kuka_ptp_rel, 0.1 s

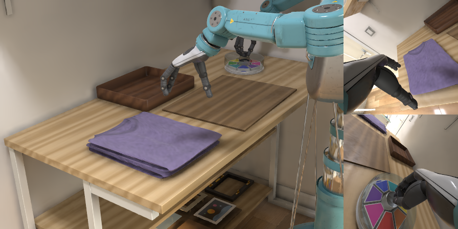R joints 48 70 -74 58 145 -43 -87, 456 -513 74, 8 8 -99, 80 60 11, 13, tips 15 30 124, 22 57 125, 4 59 126. L joints 20 85 -25 123 57 -56 43, 430 390 233, 0 0 -100, -100 0 0, 96, tips 15 12 123, 21 -106 124, 4 -106 125. Torso joints 386. Base. Camera 55 1531 698, 32 -86 -40, -94 -33 -4

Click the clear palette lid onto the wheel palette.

R: PTP_REL {A1 0.01, A2 0.18, A3 0.00, A4 0.28, A5 -0.07, A6 0.07, A7 0.14}
R: GRIP(0.0)
